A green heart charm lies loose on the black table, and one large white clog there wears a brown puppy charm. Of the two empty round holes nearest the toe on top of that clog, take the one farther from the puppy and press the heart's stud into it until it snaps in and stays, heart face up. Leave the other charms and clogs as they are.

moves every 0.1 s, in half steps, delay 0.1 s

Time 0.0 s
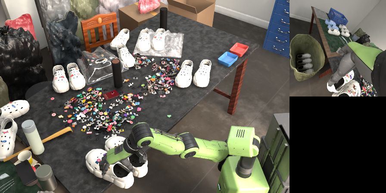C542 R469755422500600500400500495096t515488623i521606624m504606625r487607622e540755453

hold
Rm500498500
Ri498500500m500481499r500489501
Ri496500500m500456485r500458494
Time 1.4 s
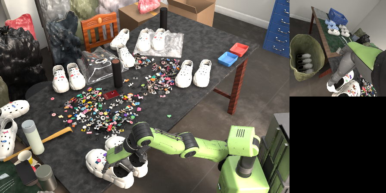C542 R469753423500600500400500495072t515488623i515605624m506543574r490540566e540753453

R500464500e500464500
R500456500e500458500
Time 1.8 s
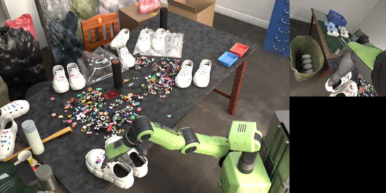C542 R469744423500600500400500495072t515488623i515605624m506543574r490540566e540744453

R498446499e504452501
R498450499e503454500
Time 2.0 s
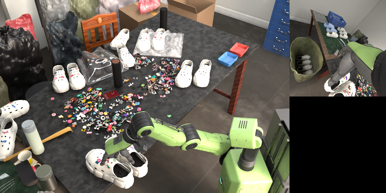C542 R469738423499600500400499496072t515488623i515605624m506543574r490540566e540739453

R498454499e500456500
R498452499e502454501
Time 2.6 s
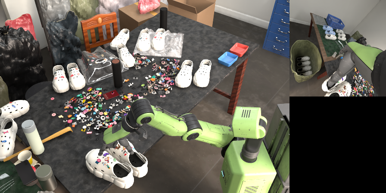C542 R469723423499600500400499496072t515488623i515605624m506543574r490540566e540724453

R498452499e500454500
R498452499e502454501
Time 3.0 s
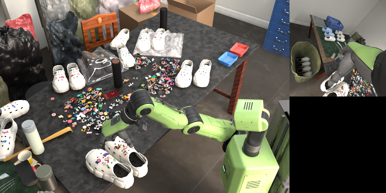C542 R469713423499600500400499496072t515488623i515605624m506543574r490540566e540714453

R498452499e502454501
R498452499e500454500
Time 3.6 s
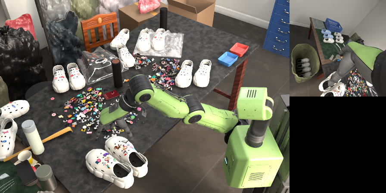C542 R469698423499600500400499496072t515488623i515605624m506543574r490540566e540699453

R498454499e500456500
R498456499e500456500
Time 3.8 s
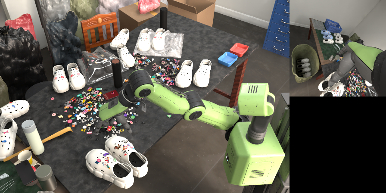C542 R469693423499600500400499496072t515488623i515605624m506543574r490540566e540694453

R498462499e498460499
R498470499e497466500
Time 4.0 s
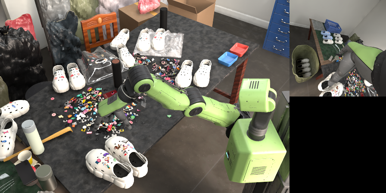C542 R469689423500600500400500496072t515488623i515605624m506543574r490540566e540689453

R498480499e498478499
R500488500e500488500
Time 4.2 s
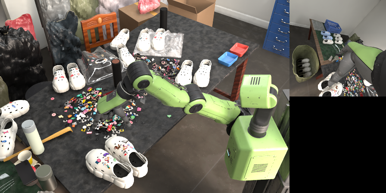C542 R469686422500600500400500495072t515488623i515605624m506543574r490540566e540687453

hold
hold
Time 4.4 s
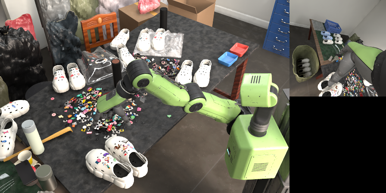C542 R469686422500600500400500495072t515488623i515605624m506543574r490540566e540686453

hold
hold
R500492500e500494500
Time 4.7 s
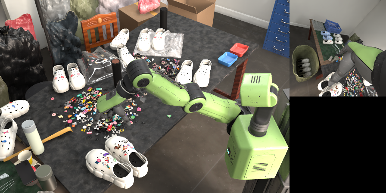C542 R469686422500600500400500495072t515488623i515605624m506543574r490540566e540686453

R500484500e500484500
R500474500e500474500
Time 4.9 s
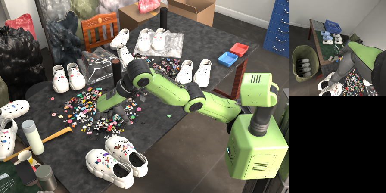C542 R469684422500600500400500495072t515488623i515605624m506543574r490540566e540685453

R500466500e500466500
R500458500e500458500
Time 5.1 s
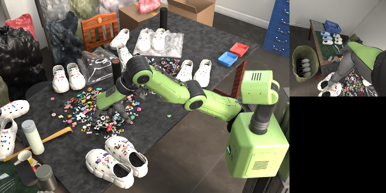C542 R469681422500600500400500495072t515488623i515605624m506543574r490540566e540681453

R500452500e503454500
R500444500e504450501
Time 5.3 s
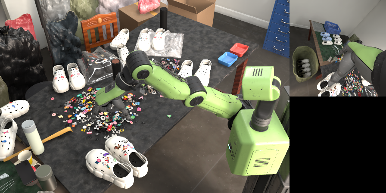C542 R469676423500600500400500496072t515488623i515605624m506543574r490540566e540676453

R500444500e504450501
R498448499e503452500
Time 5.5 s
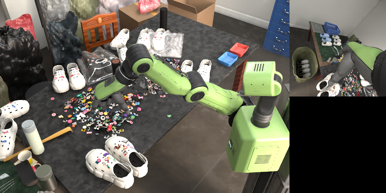C542 R469669423499600500400499496072t515488623i515605624m506543574r490540566e540670453

R498452499e500456500
R498452499e500454500
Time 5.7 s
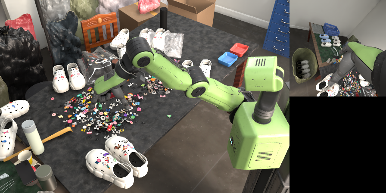C542 R469664423499600500400499496072t515488623i515605624m506543574r490540566e540665453

R498452499e503454500
R498452499e503454500
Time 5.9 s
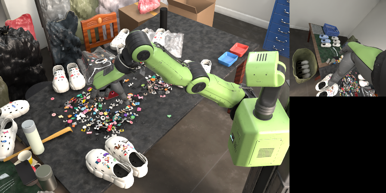C542 R469659423499600500400499496072t515488623i515605624m506543574r490540566e540660453

R498452499e500456500
R497452498e500456500
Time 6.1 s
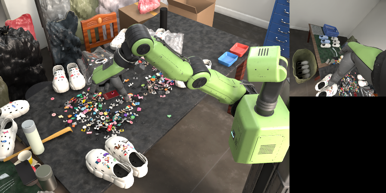C542 R469654423499600500400499496072t515488623i515605624m506543574r490540566e540655453

R497452498e500456500
R498452499e501454498
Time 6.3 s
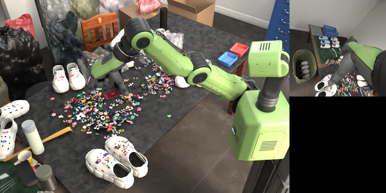C542 R469649423499600500400499496072t515488623i515605624m506543574r490540566e540650453

R498452499e500454500
R498454499e500456500
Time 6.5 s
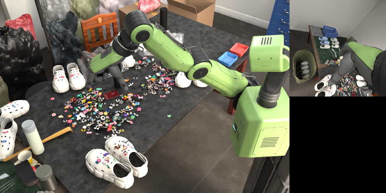C542 R469644423499600500400499496072t515488623i515605624m506543574r490540566e540645453

R498452499e502454501
R498452499e501454498
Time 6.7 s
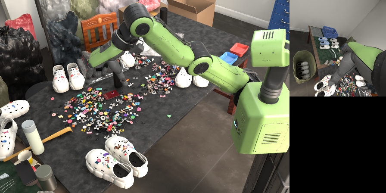C542 R469640423499600500400499496072t515488623i515605624m506543574r490540566e540640453

R498452499e500454500
R498452499e500456500
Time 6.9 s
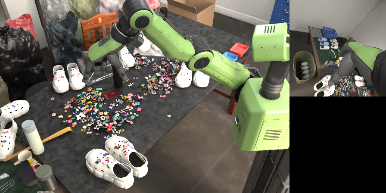C542 R469635423499600500400499496072t515488623i515605624m506543574r490540566e540635453

R498452499e500454500
R498454499e500454500
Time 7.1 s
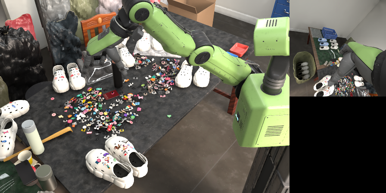C542 R469630423499600500400499496072t515488623i515605624m506543574r490540566e540630453

R498452499e503454500
R498452499e500456500
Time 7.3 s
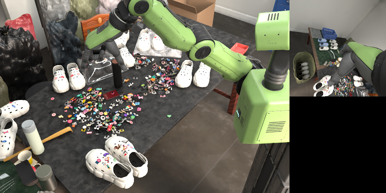C542 R469625423499600500400499496072t515488623i515605624m506543574r490540566e540625453

R498458499e498458499
R498468499e496464499
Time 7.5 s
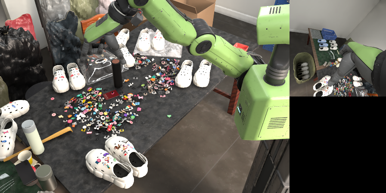C542 R469620423499600500400499496072t515488623i515605624m506543574r490540566e540621453

R498478499e498476499
R500488500e500488500
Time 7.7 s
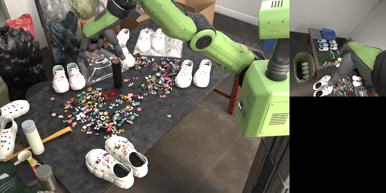C542 R469617422500600500400500495072t515488623i515605624m506543574r490540566e540618453

hold
hold
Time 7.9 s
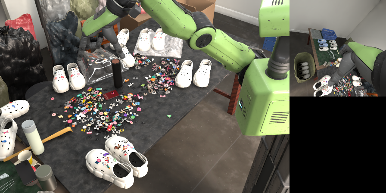C542 R469617422500600500400500495072t515488623i515605624m506543574r490540566e540617453

R490510507498500499500t500502501i500498501
R476526519496502495500t500510501i500490501
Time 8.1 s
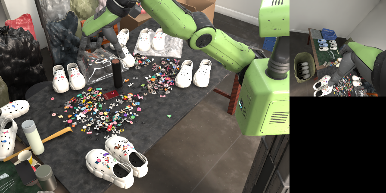C542 R468618423500600500400500495071t515488623i516605624m506543574r490540566e539618453

R458548533492504491500t500512501i500488501
R445566547490504490500t500513501i500488500
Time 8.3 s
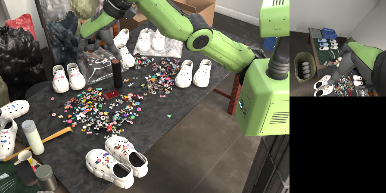C542 R465622426503600497400503497060t515495624i516596625m506543574r490540566e534622455

R442580554490504490500i500488490
R447584558490506490500i500487484
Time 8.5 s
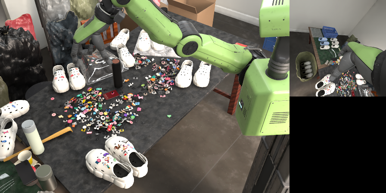C542 R458631432507599493400507498047t515503626i516588623m506543574r490540566e527631459

R455586557490508493500t500501497i501489484
R464586555492510494500t500505493i501490491
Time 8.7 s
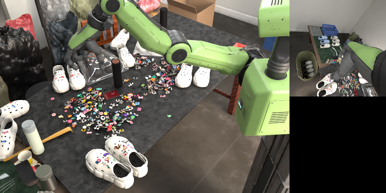C542 R453640438510599489400510501042t515504625i516579610m506543574r490540566e521642462

R467588558494510495500t500510486i501491497
R469590559494510495500t500511484i500495500
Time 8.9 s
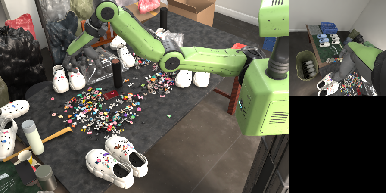C542 R450650444511598486401512504033t516510619i517573608m506543574r490540566e517652465

R473590560494512498500t500510488i500497500
R480590560496512499500t501509494
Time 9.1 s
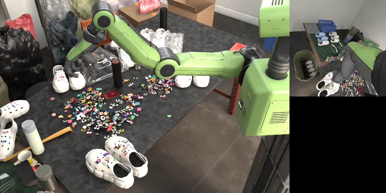C542 R447660450511598483401513508026t516516608i517571608m506543574r490540566e515662469

R489590562497512500500t500501501i501496499
R495590561497514500500t501510498i502488495m500500498r500500498
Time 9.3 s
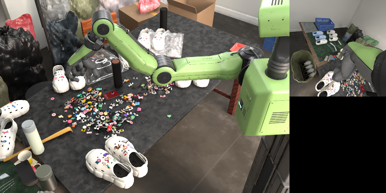C542 R445670456510598481402513512021t516521607i517570608m506543574r490540566e514673472

R499592564497514500500t501503499i500501500m500500501r501500500
R505592564500514500500i500501501m500500501r501500500
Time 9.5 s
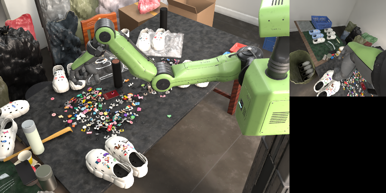C542 R445680463509597479402513518013t517525606i518563605m506543573r490540565e514683476

R511592563500514500500i499507503r500500501
R518590563502516501500
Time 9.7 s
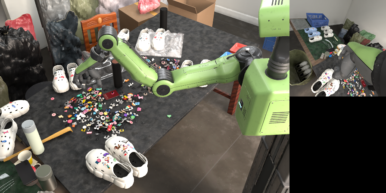C542 R446690470508597479403512523017t517524606i517568607m506543574r491540566e516693480

R523588562503516500500
R528588563503516500500
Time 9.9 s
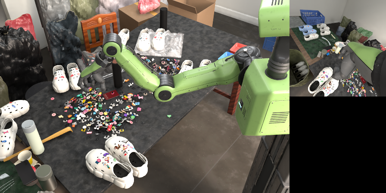C542 R448700476506598479405512529018t517524606i517570608m506543574r490540566e519703484

R533586562504516498500
R537586560504518498500
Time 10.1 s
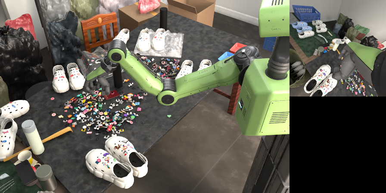C542 R452709483505598480407512535018t517524606i517570608m506543574r490540566e523712488

R540584560505518496500
R543582559505518496500
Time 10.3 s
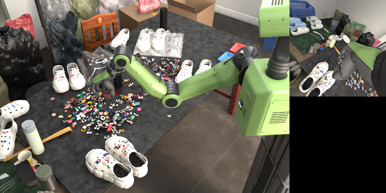C542 R456718490505598482410512542018t517524606i517570608m506543574r490540566e528719492

R546582559507518498500
R549582559508518496500
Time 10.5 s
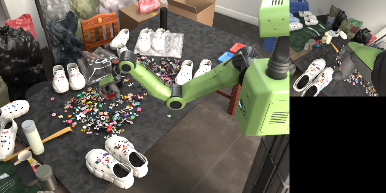C542 R461727496504599484413512548018t517524606i517570608m506543574r490540566e534727497

R551580558508516496500
R551580558508518496500
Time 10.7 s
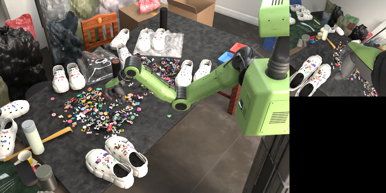C542 R466736502505599486416511554018t517524606i517570608m506543574r490540566e541733502

R553578557508518496500
R553578557508516496500
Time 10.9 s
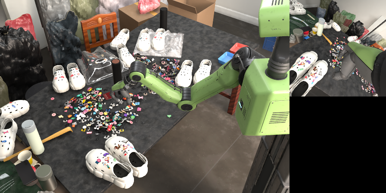C542 R472745509505599489420511560018t517524606i517570608m506543574r490540566e549737506

R554578558510516497500
R554578558510516497500
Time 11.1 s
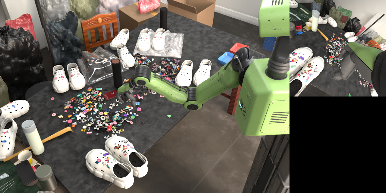C542 R478753515506600492424510564018t517524606i517570608m506543574r490540566e557741511

R555576556508516499500
R558576556508514499500
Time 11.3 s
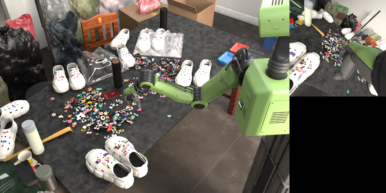C542 R484762521506600494428508569018t517524606i517570608m506543574r490540566e565743516

R558576556508514499500
R558576556507514500500
